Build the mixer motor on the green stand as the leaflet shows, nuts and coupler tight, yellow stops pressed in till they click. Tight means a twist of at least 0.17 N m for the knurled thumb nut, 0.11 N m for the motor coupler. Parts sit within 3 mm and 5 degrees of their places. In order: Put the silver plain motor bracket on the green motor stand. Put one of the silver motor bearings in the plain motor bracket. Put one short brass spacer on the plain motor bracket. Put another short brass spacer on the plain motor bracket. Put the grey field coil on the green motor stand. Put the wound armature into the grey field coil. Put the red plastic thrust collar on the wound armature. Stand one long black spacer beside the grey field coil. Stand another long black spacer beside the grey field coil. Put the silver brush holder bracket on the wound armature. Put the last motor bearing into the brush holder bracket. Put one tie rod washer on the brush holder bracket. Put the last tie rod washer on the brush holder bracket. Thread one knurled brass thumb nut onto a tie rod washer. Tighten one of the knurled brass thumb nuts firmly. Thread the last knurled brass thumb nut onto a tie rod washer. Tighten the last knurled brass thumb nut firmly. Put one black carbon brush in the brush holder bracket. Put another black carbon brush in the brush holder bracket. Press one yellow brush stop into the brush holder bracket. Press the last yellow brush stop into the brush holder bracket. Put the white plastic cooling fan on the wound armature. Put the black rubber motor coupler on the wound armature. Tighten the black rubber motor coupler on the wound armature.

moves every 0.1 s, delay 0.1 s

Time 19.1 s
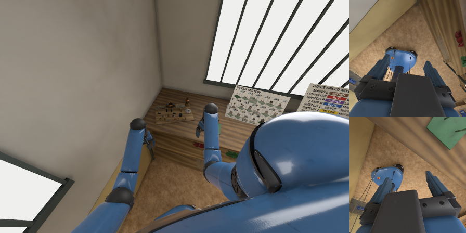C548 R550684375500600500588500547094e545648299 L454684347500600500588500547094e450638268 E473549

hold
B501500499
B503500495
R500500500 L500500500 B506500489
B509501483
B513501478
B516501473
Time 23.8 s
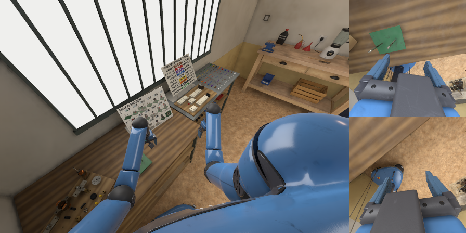C549 R556684373500600500591500542094e548648297 L459684349500600500591500542094e452638270 E476549

E625521
E637523
E634522
E616519
E587514
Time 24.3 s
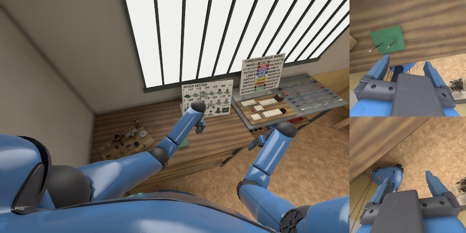C555 R630682313500600500598500480094e578646257 L538682352500600500598500480094e485636294 E512555

E551508
hold
hold
hold
hold
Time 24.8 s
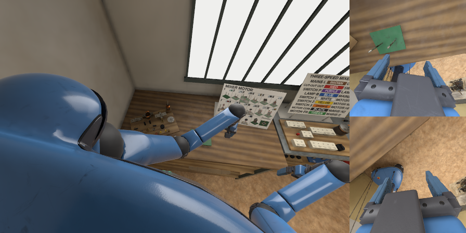C558 R649681272500600500587500451094e582645234 L573681337500600500587500451094e504635297 E530558

hold
hold
L493495495501499500500
L485491491502497499493
L473491494503496498500
L461495501504495498487
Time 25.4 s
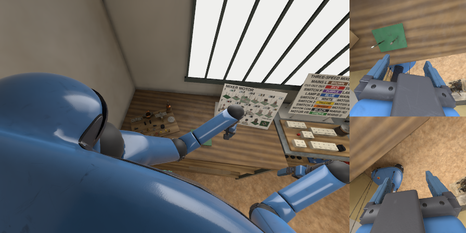C558 R649681272500600500587500451094e582645234 L568679334501600502589500454094e501638294 E530558

L453501509504494498500
L450506516504493498489
L450509520505492498500
L450511521505493499494
L451512521505493499500
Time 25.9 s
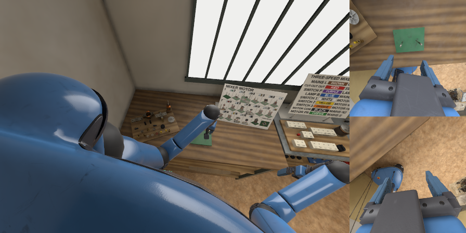C558 R649681272500600500587500451094e582645234 L542681341505599511594499465069e482647287 E530558

L451512520506493499494
L450513520506493499500
L450513520506492499493
L450513520506492499500
L450514520506493499494
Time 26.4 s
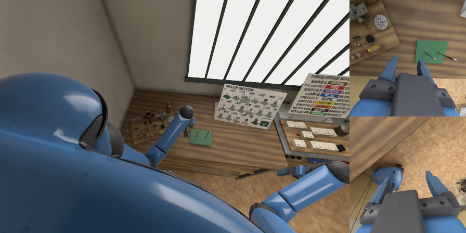C558 R649681272500600500587500451094e582645234 L515688352505597522598500479056e466651278 E530558

L451514519506493499500
L450514518506493500494
L449514517506493500500
L449514516506492500500
L449514516506492500500
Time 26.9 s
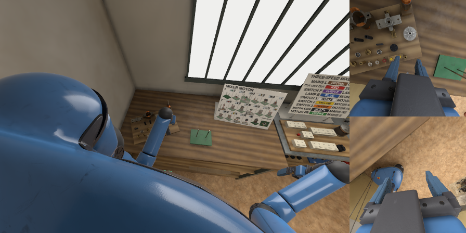C558 R649681272500600500587500451094e582645234 L487696361503595532600499492044e459651268 E530558

L448513516506493500500
L448513516506493501500
L448513516506492501503
L448513516506492501500
L448513516506493501500
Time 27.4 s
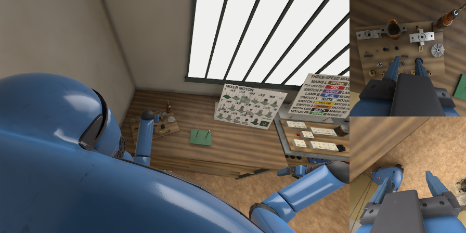C558 R649681272500600500587500451094e582645234 L458703369498591542600499506044e460651264 E530558

L448513516506493501500
L449513517506493501494
L452512520506493502500
L457511521505493502500
L467510522504494501504
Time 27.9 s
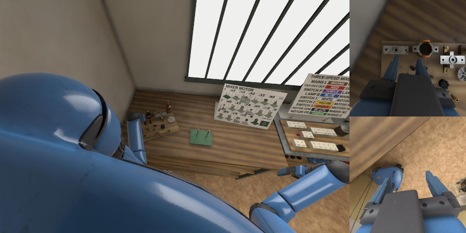C558 R649681272500600500587500451094e582645234 L431710378490585551598500519047e460651271 E530558

L476508522503495501500
L486505519502497501500
L493503513502498500500
L497501507501499500500
hold
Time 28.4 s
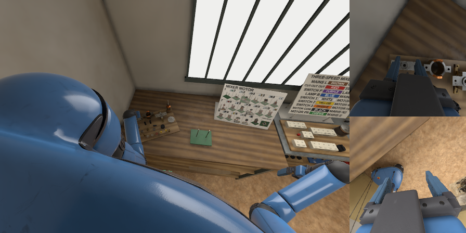C558 R649681271500600500587500451094e582645234 L421714387486583554597500525041e456651281 E530558

hold
hold
hold
L498506498500497500500
L497513497500494501500
L497515498500495501500
